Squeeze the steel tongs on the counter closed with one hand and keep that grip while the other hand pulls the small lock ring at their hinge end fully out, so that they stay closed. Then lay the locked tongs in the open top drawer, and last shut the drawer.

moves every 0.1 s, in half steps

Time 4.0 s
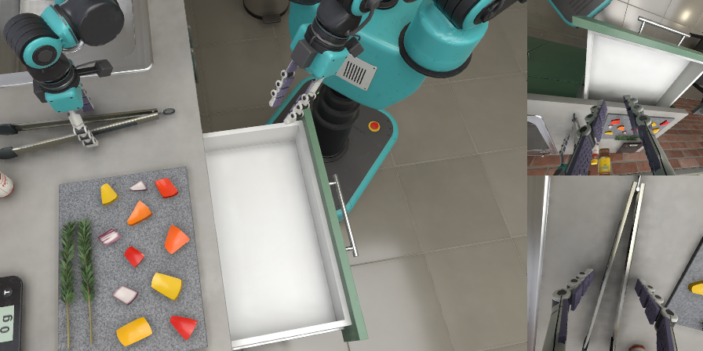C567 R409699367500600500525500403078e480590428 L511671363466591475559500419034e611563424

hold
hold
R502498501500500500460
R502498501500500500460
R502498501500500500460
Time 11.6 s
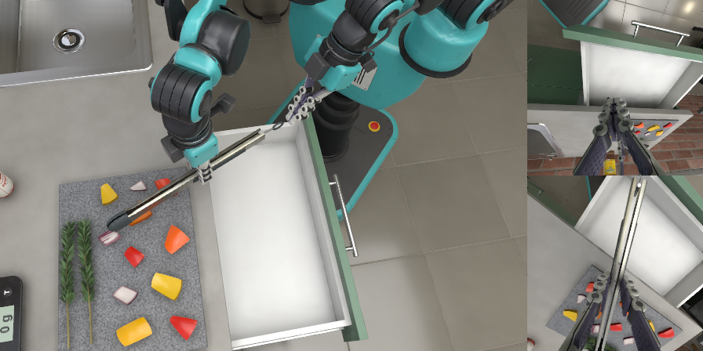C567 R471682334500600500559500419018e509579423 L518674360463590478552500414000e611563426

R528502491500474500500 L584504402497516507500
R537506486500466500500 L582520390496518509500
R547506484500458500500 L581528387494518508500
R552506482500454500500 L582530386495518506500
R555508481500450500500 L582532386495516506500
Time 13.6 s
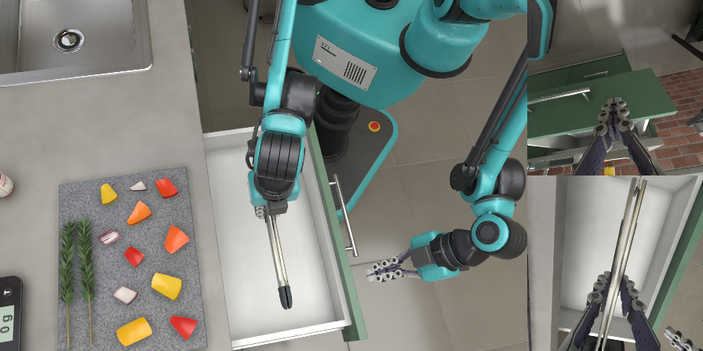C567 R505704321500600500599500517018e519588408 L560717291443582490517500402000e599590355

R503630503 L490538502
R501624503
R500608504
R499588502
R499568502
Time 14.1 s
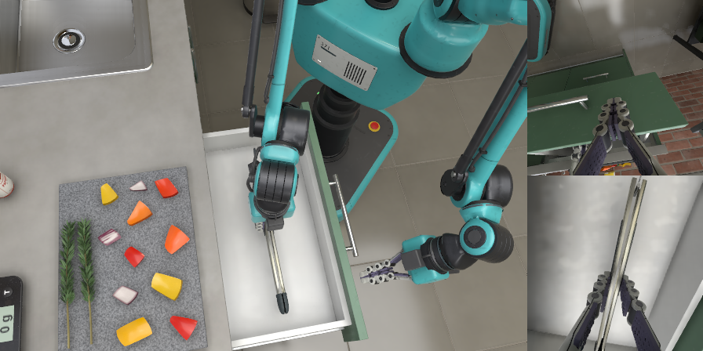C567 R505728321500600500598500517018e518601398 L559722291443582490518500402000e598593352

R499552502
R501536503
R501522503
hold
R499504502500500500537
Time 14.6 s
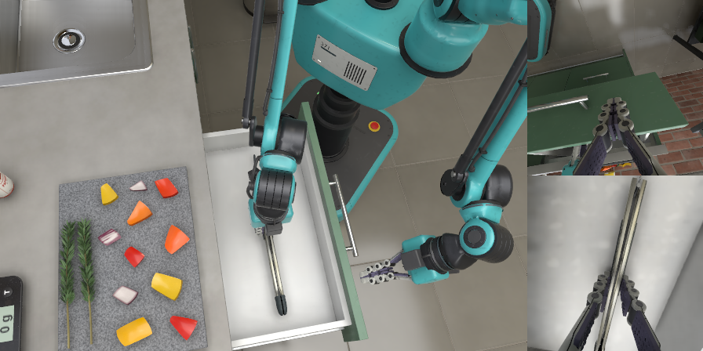C567 R505735321500600500599500517018e517606395 L559722291443582490517500402000e598593352

hold
R499502502
R499502502500500500500
hold
hold
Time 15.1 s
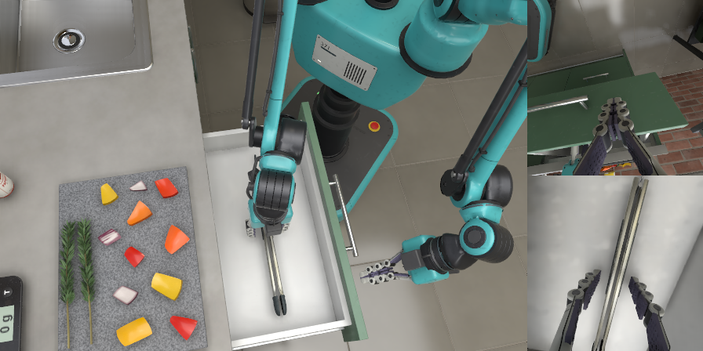C567 R505736321500600500599500517055e517607394 L559722291443582490517500402000e598593352

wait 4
R498498504
L498498504
hold
hold
hold
R499482502
R499460502
R499426502
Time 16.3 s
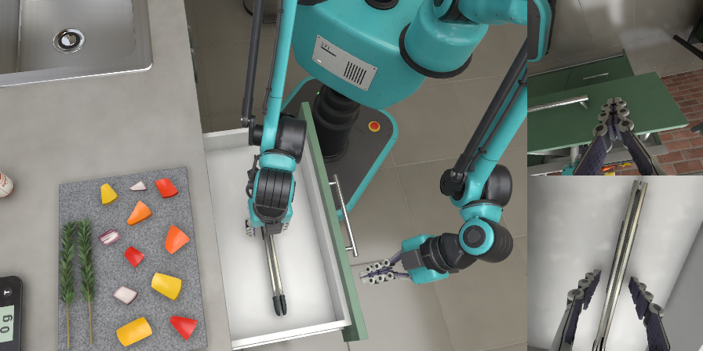C567 R505734321500600500598500517055e517605395 L558722292443582490518500402000e598593352

R499400502 L497498501
R501378503 L487498499
R501366503 L473498497
R501358503 L460498495
R498354504 L450498495
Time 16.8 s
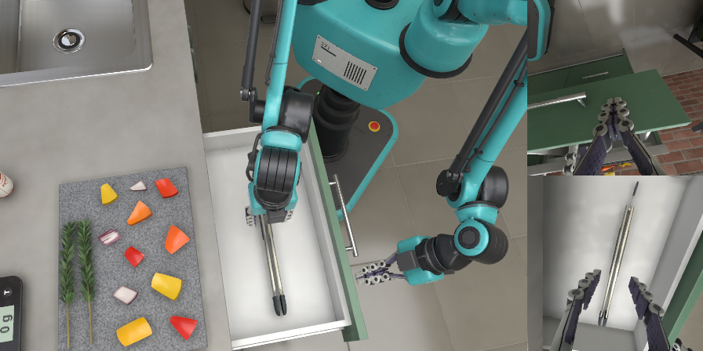C567 R505711321500600500599500517055e519592405 L555722291443582490517500402000e596594352

R494354508 L438498492498500505500
R486358516500500500540 L423500490497500512500
R466370531500500500540 L402500484496500518500
R442388551500500500540 L386500482495500520500
R419416569498500499540 L375502481496500523500
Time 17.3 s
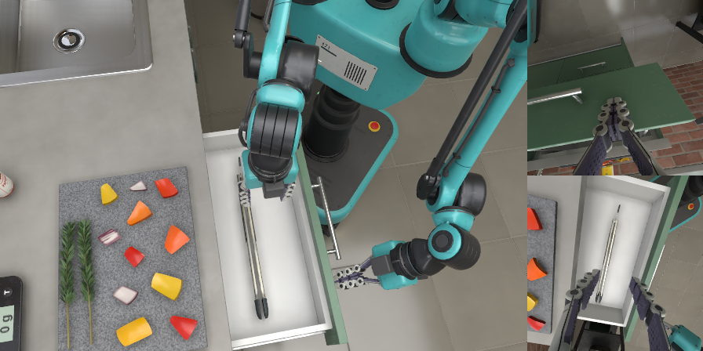C567 R501684324500600500598500517066e519580419 L540722288438577489517500402000e590597350

R404440582498500499540 L373502480496500524500
R395458591500500500526 L371502479496500524500
R392466594 L373502480496500524500
R391470596 L373502480496500524500
R391472596 L373502480496500523500
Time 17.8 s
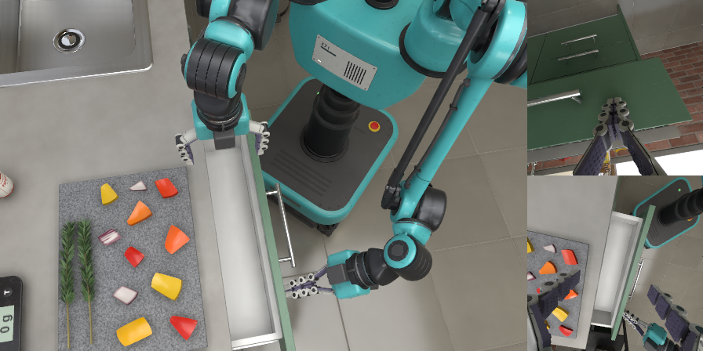C567 R481675341500600500598500517116e515572432 L515723284426566487517500402000e579606347

R392472594 L373500480495500520500
R392472594 L375500481497500516500
R392472594 L381500482497500512500
R392472594 L393498485
R396474589 L414498488
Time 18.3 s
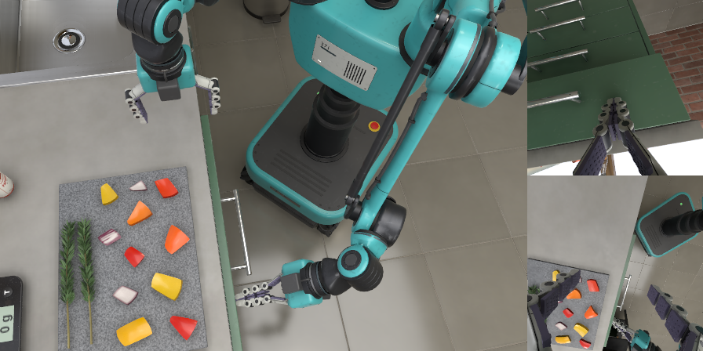C567 R459669359500600500598500517116e511569442 L491724280420558486517500402000e568614346

R407476581 L436498491
R427480566 L452498494
R447486549 L463498494
R469492530 L469498497
L471498496
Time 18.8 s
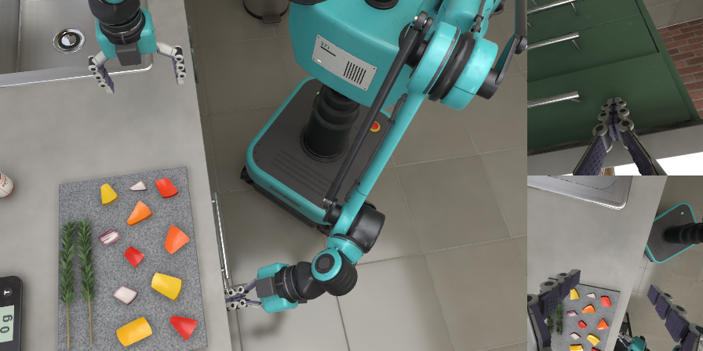C567 R445666371500600500598500517116e509568447 L480724278419557486517500402000e564617347

hold
R498498504 L492498499
hold
hold
hold
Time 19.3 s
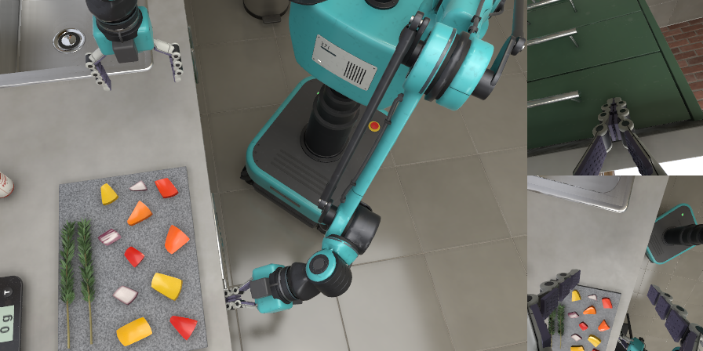C567 R444666372500600500598500517116e509568447 L479723278420558486517500401000e563617347

R502498501
hold
hold
R502500501
R502500501
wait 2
L512494503
L532486506499500502540
L565472512500500500540
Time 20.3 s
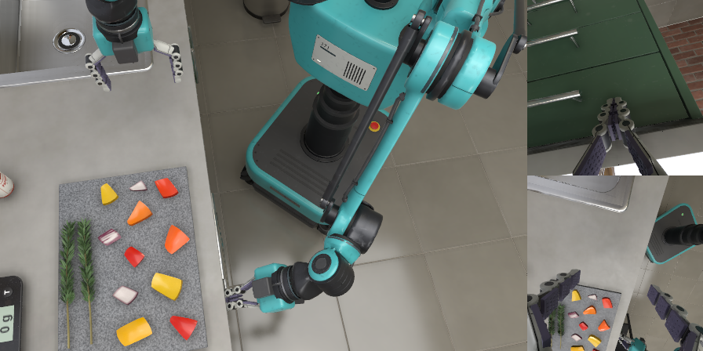C567 R444666372500600500599500517116e509568447 L481723278419557486517499402006e563617347

L591456517500500500540
L603446520502500501540
L603444520502500501540
L585452516500500500540
L564464513500500500540
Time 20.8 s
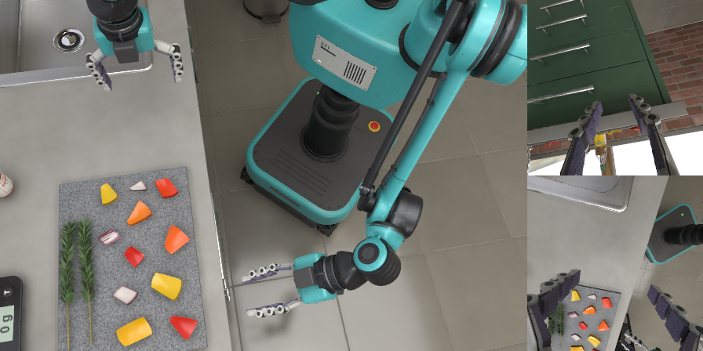C567 R444666372500600500598500517116e509568447 L499713281419557485518500402062e573605349

L538478508500500500540
L520488505500500500540
L508494501500500500524
hold
hold
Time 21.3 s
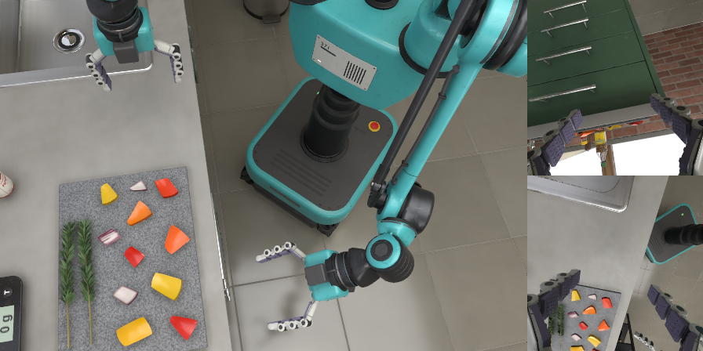C567 R444666372500600500598500517116e509568447 L503711282419557485518500402116e576602350

hold
hold
hold
hold
hold
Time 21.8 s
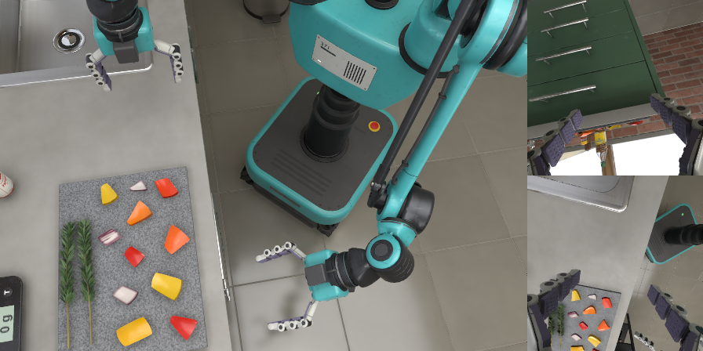C567 R444666372500600500598500517116e509568447 L503711282419557485518500402116e576602350

hold
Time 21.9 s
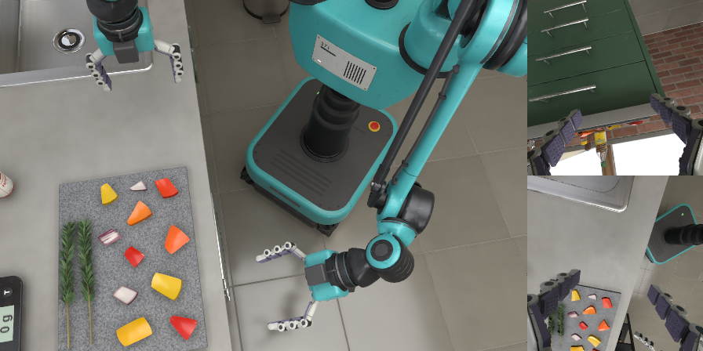C567 R444666372500600500598500517116e509568447 L503711282419557485518500402116e576602350

hold
hold
hold
hold
hold
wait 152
done
